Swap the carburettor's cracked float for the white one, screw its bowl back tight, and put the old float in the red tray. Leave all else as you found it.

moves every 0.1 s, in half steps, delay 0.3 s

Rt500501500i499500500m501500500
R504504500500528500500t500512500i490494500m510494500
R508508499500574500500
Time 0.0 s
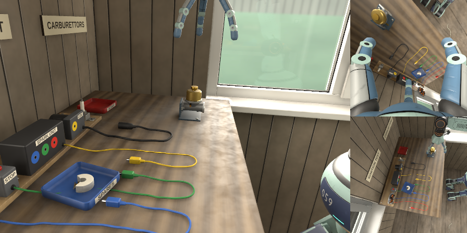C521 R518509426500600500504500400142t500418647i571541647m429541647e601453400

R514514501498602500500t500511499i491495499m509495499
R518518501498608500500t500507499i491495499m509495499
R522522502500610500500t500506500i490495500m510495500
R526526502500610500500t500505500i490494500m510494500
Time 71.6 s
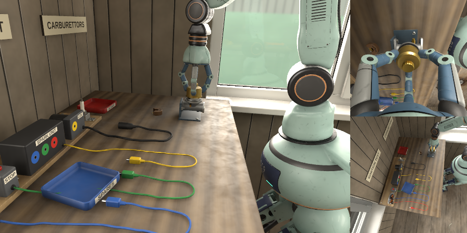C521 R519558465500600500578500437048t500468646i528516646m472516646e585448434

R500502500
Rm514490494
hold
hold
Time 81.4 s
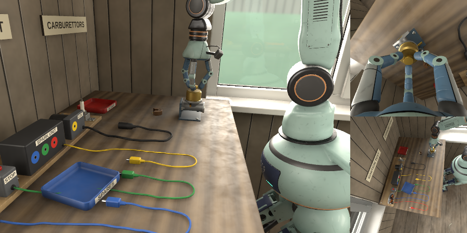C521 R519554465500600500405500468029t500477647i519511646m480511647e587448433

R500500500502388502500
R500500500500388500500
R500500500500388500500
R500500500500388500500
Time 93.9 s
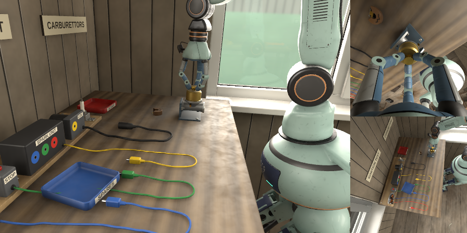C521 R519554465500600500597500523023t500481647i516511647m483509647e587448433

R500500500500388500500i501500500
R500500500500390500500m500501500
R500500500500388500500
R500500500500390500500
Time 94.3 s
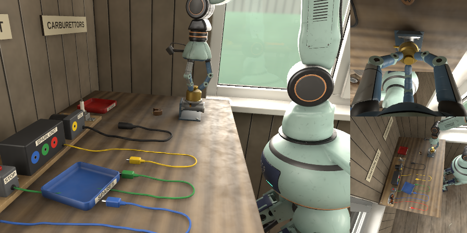C521 R519554465500600500549500587029t500477647i519512647m480510647e587448433

R500500500500388500500
R500500500500388500500
R500500500500388500500
R500500500500390500500
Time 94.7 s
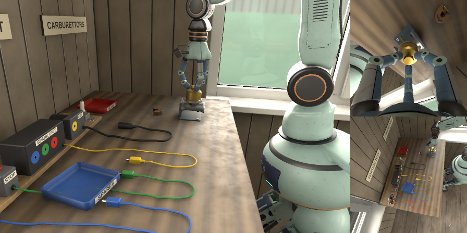C521 R519554465500600500468500595029t500477647i519512647m481511647e587448433

R500500500500388500500
R500500500500388500500
R500500500500390500500
R500500500500390502500
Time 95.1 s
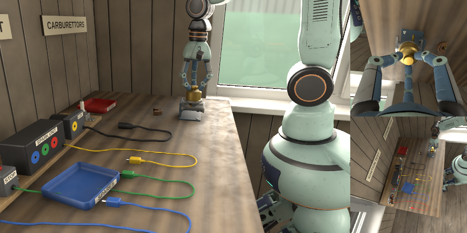C521 R519554465500600500408500539029t500477647i519512647m481511647e587448433

R500500500500388502500
R500500500502388500500
R500500500502388500500
R500500500500390500500
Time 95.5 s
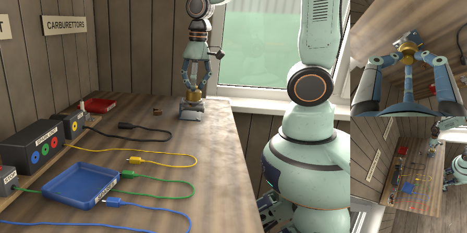C521 R519554465500600499409499458029t500477647i519512647m481511647e587448433

R500500500500388500500
R500500500502388500500
R500500500502388500500
R500500500500388500500
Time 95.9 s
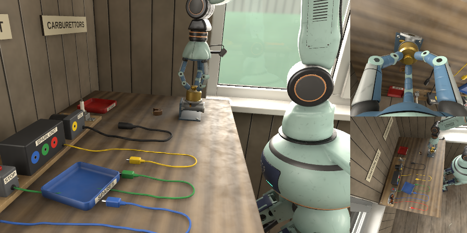C521 R519554465500600500480500402029t500477647i519512647m481511647e587448433

R500500500500388500500
R500500500500394502500t500506500i496497500m504498500
R500500500500434502500
R500500500500480500500t500506500i495497500m504498500
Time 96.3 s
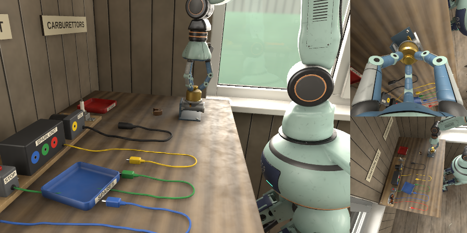C521 R519554465500600500550500414029t500477647i519512647m481511647e587448433

Rt500501500i495497500m505497500
R500500500500502500500i499500500
R500500500500504500500t500505498i495497498m504498498
R500500500500512500500t500511495i489494494m509495494
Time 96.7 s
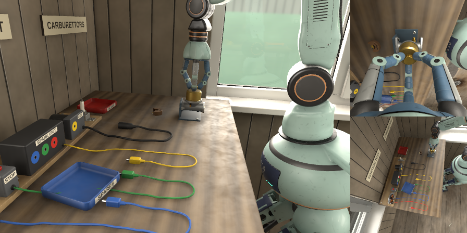C521 R518554465500600500580500440021t500482647i516509647m484509647e587448433

R500502500500552500500t500512495i487492493m511494493
R500500500500594500500m511493494
R502500500500614500500i487492493m511493494
R502500500498620500500t500512495i485492492m513492493
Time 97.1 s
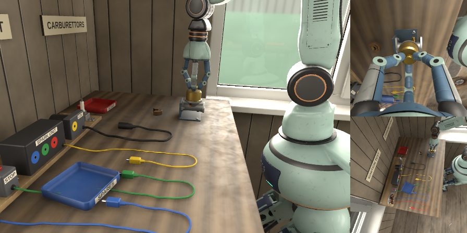C521 R518554465500600500568500426018t500483647i515509647m486509646e587448433

R500500500498622500500t500513494i484491491m514491492
R500500498498622498500t500514493i483491490m515491491
R500500498500620498500
R500500498500620500500m515491491
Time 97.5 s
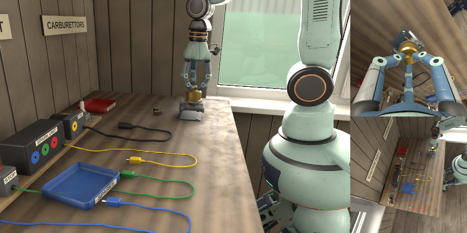C521 R519554465500600500487500401018t500484647i515509647m486509646e587448433

R500500498500620500500
R500500498498620500500
R500500498498622500500
R500500500500622500500
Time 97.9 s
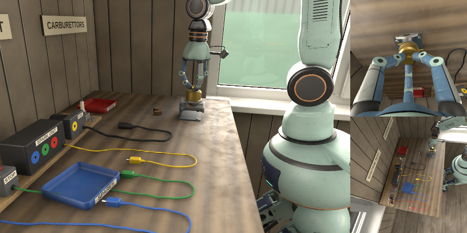C521 R519554465500600500421500439018t500484647i515509646m485508646e587448433

R498500500500622500500
R498500500500620500500
R500500500498622500500
R500500500498622500500
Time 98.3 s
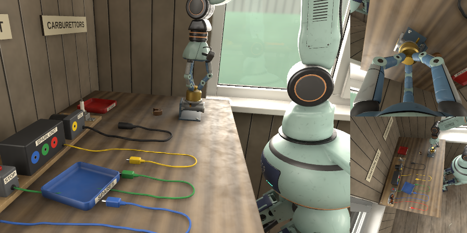C521 R519554465500600500403500524018t500484647i515509646m485508646e587448433

R498500500500620500500
R498500500500618500500
R500500500500618500500
R500500500500620500500
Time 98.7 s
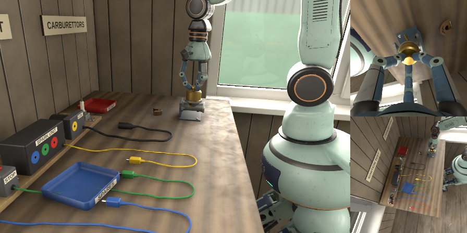C521 R519554465500600500459501591018t500484647i515509646m486508646e587448433

R500500500500620500500
R500500500500620500500
R500500500500620500500
R500500500500612500500
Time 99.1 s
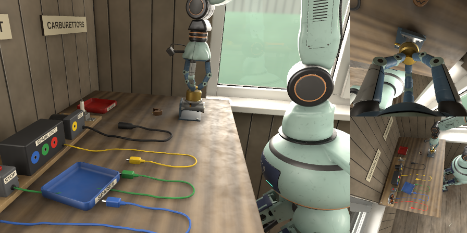C521 R519554465500600500546500589018t500484647i515509646m485508646e587448433

R500500500500570500500
hold
R500498500500504500500t500511495i486491492m513492493
Rt500509496i489492494m510493495
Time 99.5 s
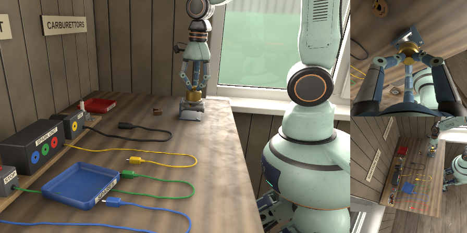C521 R518554465500600500597500523018t500484647i515509646m486508646e587448433

hold
R500500500500508500500
R500500500500550500500
R500500500500586500500
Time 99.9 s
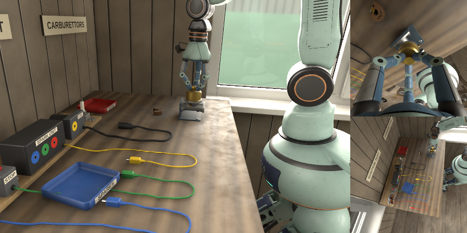C521 R518554465500600500598500522018t500484647i515509647m485509646e587448433

R500500500500564500500t500511495i487492493m511493494
R500500500500524500500t500512495i485491492m513492493
Rt500511495i487492493m511493494
Rt500510496i488493494
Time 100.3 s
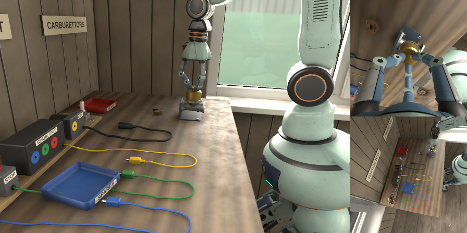C521 R518554465500600500598500479018t500484647i515508647m485508646e587448433

Rt500507497i491494495m508495496
R500500500500498500500t500503499i497498499m503498499
R500500500500490500500t500499500i501500500m499501500
R500500500500452500500t500497500i503501500m497502500
R500500500500412500500t500495500i504502500m496503500
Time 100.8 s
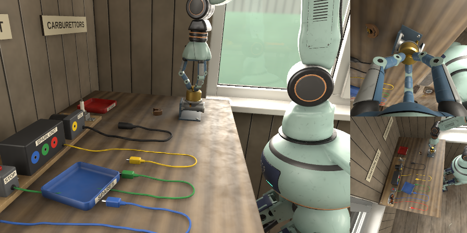C521 R518554465500600501597500477018t500483647i515509647m485509646e587448433

R500500500500392500500t500495500i504502500m496503500
R500500500500388500500i502502500m498501500
R500500500500388500500m499500500
R500500500500388500500t500500499
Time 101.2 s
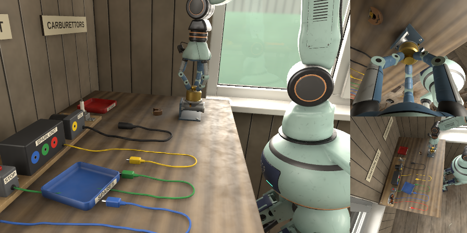C521 R518554465500600500598500522026t500479647i519510647m482511646e587448433

R500500500500390500500
R500500500500390500500
R502500500502390500500
R502500500502390500500
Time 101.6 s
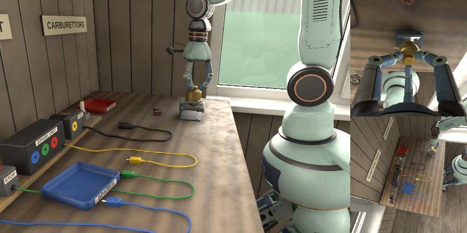C521 R518554465500600500549500587030t500477647i520512647m480511647e587448433

R500500500500388500500
R498500500498388500500
R500500500500390500500
R500500500500390500500
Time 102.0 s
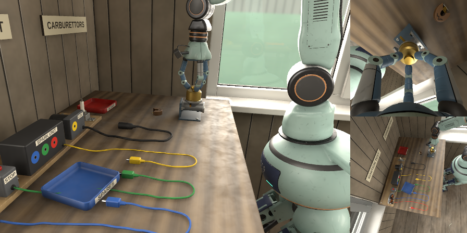C521 R519554465500600501469500595030t500477646i520512647m480511647e587448433

R500500500500390500500
R500500502500388500500
R500500500500388502500
R500500500500390502500
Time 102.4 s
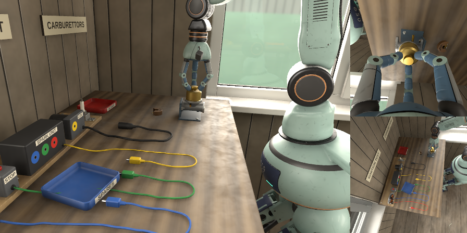C521 R519554465500600500409500542030t500477646i520512647m480511647e587448433

R500500500502388500500
R500500500502398500500t500504500i495497499m504498500
R500500500500436500500
Rt500504500i495497500m504497500
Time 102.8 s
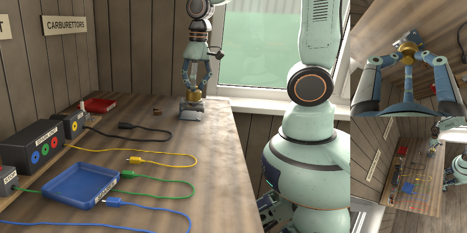C521 R519554465500600500408500462030t500477646i520512647m480511647e587448433

Rt500504500i496498500m504497500
Rt500504500i501500500m504497500
R500500500500502500500t500503498i495497497m506497497
R500502500500510500500t500511494i484491490m516491490
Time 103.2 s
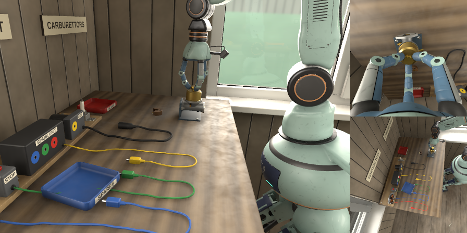C521 R519554465500600500429500430021t500481646i516509647m484509647e587448433

R500502500500546500500t500515492i479488488m520489487
R500500500500582500500
R500500500500600500500t500515493i479489488m519488488
R500500500500604500500t500517491i477488485m522487485
R500500500498604500500t500519490i475486483m524486483
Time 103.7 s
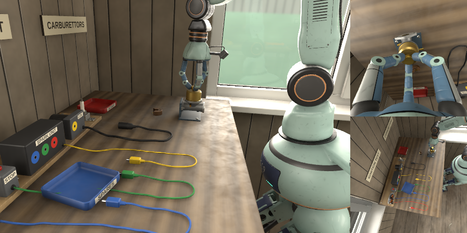C521 R518554465500600500419500441018t500483646i515508646m486508646e587448433

R500500500498602500500t500520489i474486482m525485482
R500500498500604498500
R500500498500600498500
R500500500500580500500
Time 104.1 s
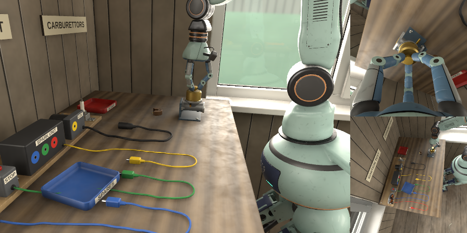C521 R519554465500600500401500512017t500483646i514508646m486508646e587448433

R500500500500558502500
R500500498500548500500
R500500498500546500500
R500500500500544500500
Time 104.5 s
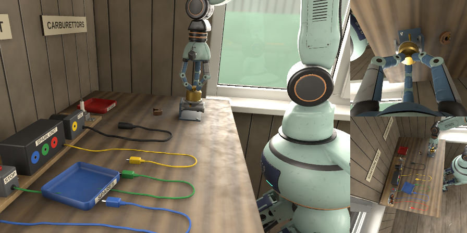C521 R519554465500600500432500574017t500483646i514508646m486508646e587448433

R500500500498538500500
R500500500498538500500
R500500498500536500500
R500500498500536500500
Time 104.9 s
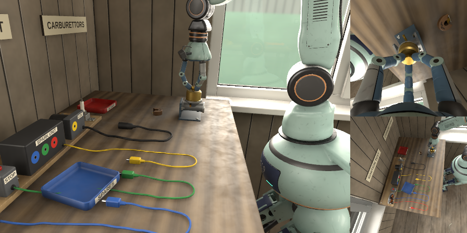C521 R519554465500600500465500594017t500484645i515507646m487509646e587448433

R498498500500538500500i472489482m523482482
R498498500500538500500
R498500498500536500500i471491482m521481483
R498500498500536500500
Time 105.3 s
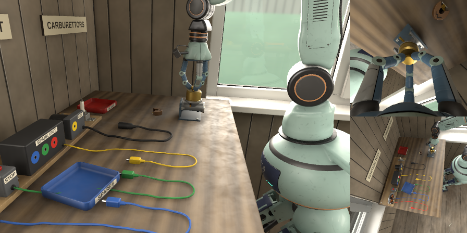C521 R519554465500600500488500599017t500484645i516506646m488510646e587448433

R498498500500536500500
R498498500500522500500i470493482m520479482
R498500500500508500500
hold
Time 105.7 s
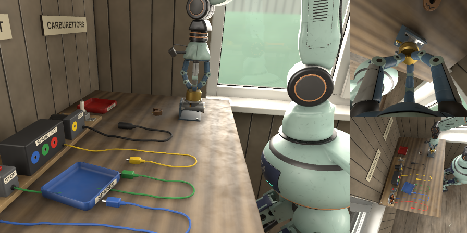C521 R519554465500600500516500599017t500484645i516505646m489511645e587448433

Rt501519489i469494482m519477483
R498498500500502500500
R498498500500510500500
R498500500500520500500t501519489i468495482m519476482
R498500500500524500500
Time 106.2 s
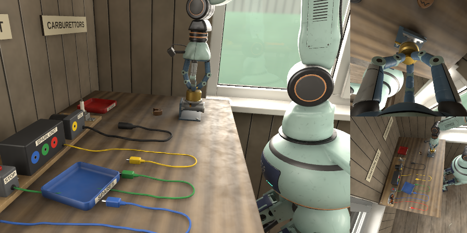C521 R519554465500600500526500597017t500484645i516505646m489511645e587448433

R500500500500522500500
R500500500500514500500t501519489i468497482m518474482
hold
Rt501519490i468498482m517472482
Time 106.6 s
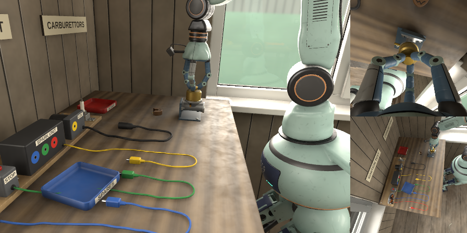C521 R519554465500600500536500593016t500484645i515505645m489512646e587448433

Rt501519489i468499481m517471481
R500500498500504500500
R500500498500512500500t501519489i467500482m516470481
R502500500500520500500t501519490
R502500500500524500500t501519490i467501482m516469481
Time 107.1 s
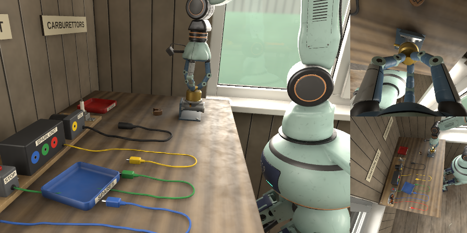C521 R518554465500600500541500591016t500484645i515505645m489512646e587448433

R500500500500524500500t502519490i467502482
R500500500500516500500t502519489m515468480
R502500498500508500500t502519489i467503482m516468480
Rt502519489
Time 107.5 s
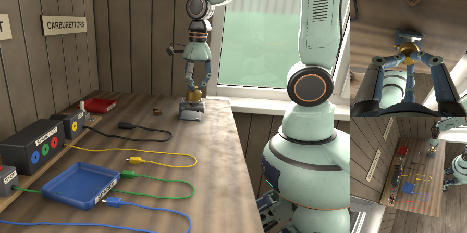C521 R518554465500600500551500586016t500484645i515504645m489512646e587448433

Rt502519489
R502500498500504500500t502519490
R502500498500512500500t502519490
R502500498500520500500t502519490
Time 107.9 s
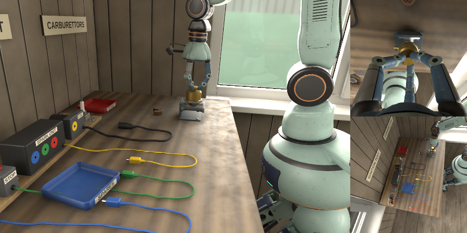C521 R518554465500600500556500583016t500484645i514504645m488512646e587448433

R502500498500524500500t502519490
R504500498500524500500t502519490
R504500498498516500500t502519489
Rt502520489
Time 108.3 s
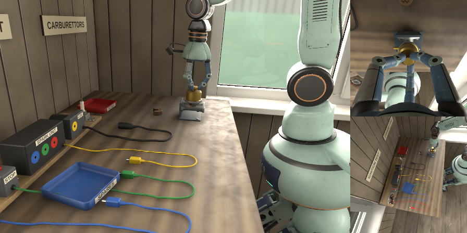C521 R518554465500600500562500579016t500484645i514503645m488513646e587448433

R502500496500504498500t502520489i469502483
Rt502520489
Rt502520489
R504500496500504500500t502523486i467500479m519464475
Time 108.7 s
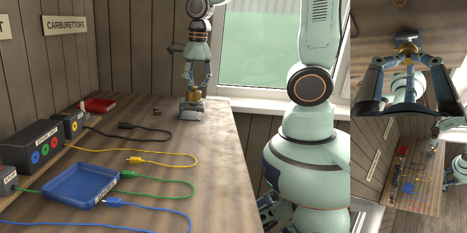C521 R518554465499600500570500572016t500484645i513506645m489513646e587448433

R504500496500512500500t502525485i465498477m521463472
R504500496498522500500t502525484i464498477m521462472
R504500496498524500500t502525484i464499477
R504500494500522500500t502526484i466498478
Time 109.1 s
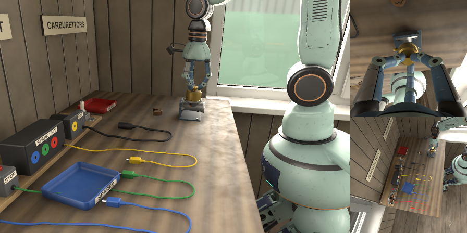C521 R518554465500600501571500571016t500484645i512506645m489513646e587448433

R500500494500514500500t502526484i483476481m517466477
Rt502528482i499481495m520489485
R504498506500502500500t500523487i503485500m527503486
R506498506m528507487
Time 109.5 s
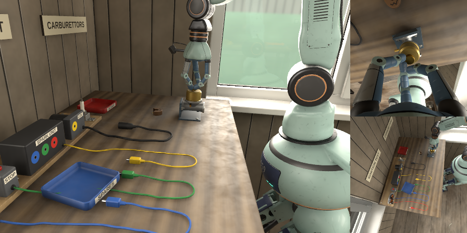C521 R518554464499600500580500559016t500487644i483509629m490488638e587448433

Rt500522486i496491494m529505485
Rt500524485i493489492m531502483
Rt500525485i492488491m532502482
Rt500523486i493490492m530501483
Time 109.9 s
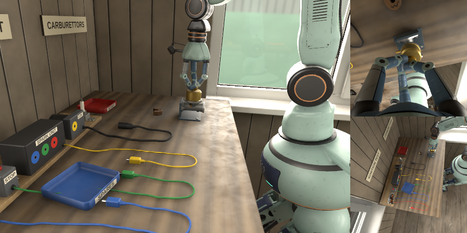C521 R517555464499600500581501558010t500490644i489500633m490486639e587448433

Rt500509494i507498502m517508493
Rt500486500i531512510m493518503
Rt500476501i539519511m475528506
Rt500475501i536518511m473527506
Rt500480501i540521509m475521504
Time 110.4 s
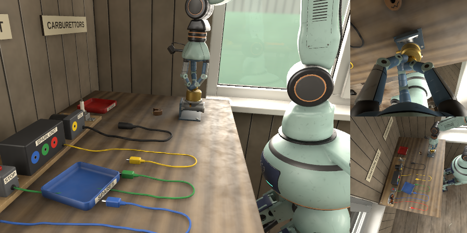C521 R517554464499600500581501558010t500490646i489500635m490486640e587448433

Rt500491500i539520508m492513501
Ri541521507m500507500
R500502502t500501500i513507502m503503500
R500486500i493497500
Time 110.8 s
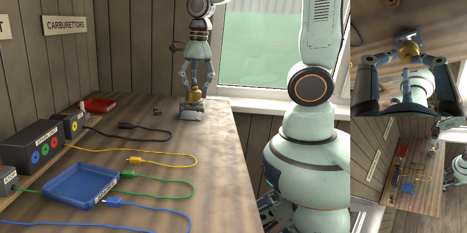C521 R519553464499600500582500558043t500464646i512509639m466513646e588448433

R492474501500496500500t500504500i491496500m503498500
R466468503500486500500t500504500i490494500m504498500
R436470503500478500500i490494500
R406482505500474500500t500501500i494497500m501500500
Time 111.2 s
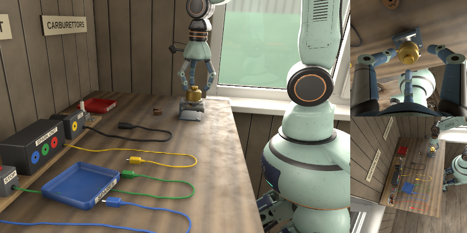C521 R519553465500600500581500558070t500462646i544525647m465520646e588448432

R390500507500472500500t500509498i490495498m511494498
R392526506500472500500t500501500i499499500m500500501
R408552505500472500500t500509498i488493497m511493497
R440580503500472502500t500496501i501500501m497501501
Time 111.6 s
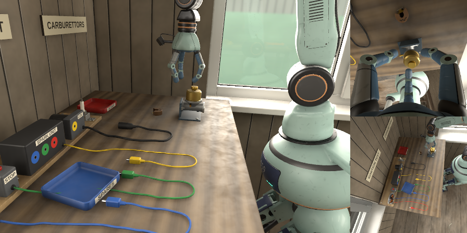C521 R506547466500600500572500569056t500465646i532519647m469518646e580449436

R470590502500474502500
R492576501500474502500
R500550500500476502500m497502501
R502524500
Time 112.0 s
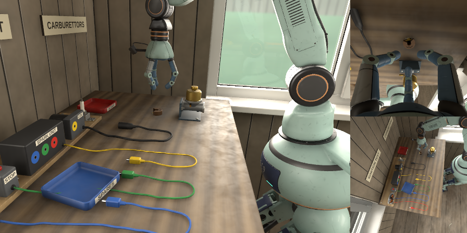C521 R486560467501600500554500584043t500470646i526515646m475514645e558458442

R502508500500496502500
hold
hold
hold
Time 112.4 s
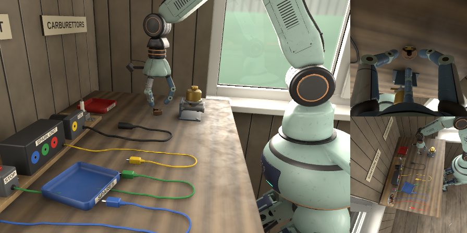C521 R486569467501600500543500590052t500466646i529517647m471517647e555459443

R500508502500498500500
R502518504
R502526504500498500500
R500528502
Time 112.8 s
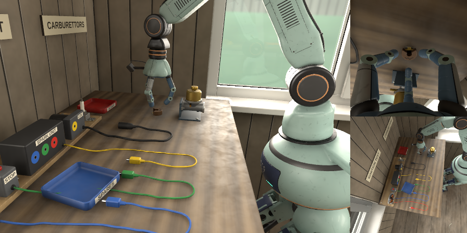C521 R486570467500600500542500591052t500466646i529517647m471517647e555459443

R500526500
R500520500
R500514500
R500508500
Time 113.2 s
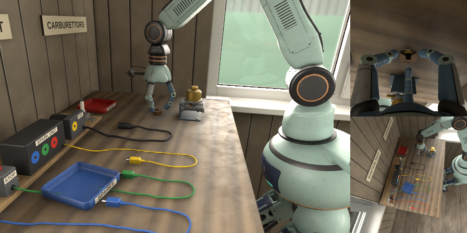C521 R486575467500600500541500591052t500466646i529517647m471517647e553460444

hold
hold
Rt500505500i496498500m505497500
hold
